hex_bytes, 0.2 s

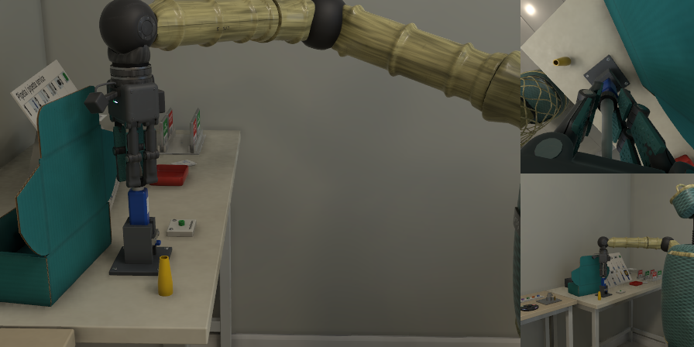R -199 321 1000, 0 100 0, -58 0 82, 24. Camera 485, 0 31 95, 100 -1 0

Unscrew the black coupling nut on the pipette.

7FA8017FF7F57F87A9A7C
